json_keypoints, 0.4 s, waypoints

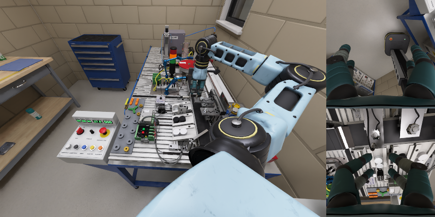R 325 -538 211, -1 -1 -100, -60 80 0, 31, tips 18 -24 131, 19 24 131, -19 24 131, -19 -23 131. L 379 300 304, 0 0 -100, 0 -100 0, 112, tips 19 66 131, 19 -66 131, -19 -66 131, -19 66 131. Base. Head -46 46. Camera 108 -59 572, 49 -50 -72, -72 -70 0
{"right": {"points": [326.5, -537.2, 330.8, 340.6, -558.6, 210.8, 309.8, -517.6, 210.8], "thumb": [18.4, -23.7, 131.3], "index": [18.6, 23.7, 130.9], "middle": [-18.6, 24.1, 131.0], "ring": [-18.6, -23.2, 130.6]}, "left": {"points": [379.1, 299.9, 424.4, 378.9, 234.3, 304.3, 379.0, 366.0, 304.5], "thumb": [18.6, 66.1, 131.0], "index": [18.6, -66.1, 131.0], "middle": [-18.6, -66.1, 131.0], "ring": [-18.6, 66.1, 131.0]}, "base": [0.0, 0.0, 0.000], "head": [-0.799, 0.800]}

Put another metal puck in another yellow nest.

{"right": {"points": [445.6, -448.5, 269.7, 433.5, -493.0, 156.0, 403.7, -451.1, 154.4], "thumb": [19.2, -23.1, 130.6], "index": [18.6, 24.0, 131.0], "middle": [-18.6, 24.2, 131.5], "ring": [-18.6, -23.5, 130.7]}, "left": {"points": [379.3, 300.1, 424.2, 379.2, 234.3, 304.2, 379.2, 366.0, 304.3]}}
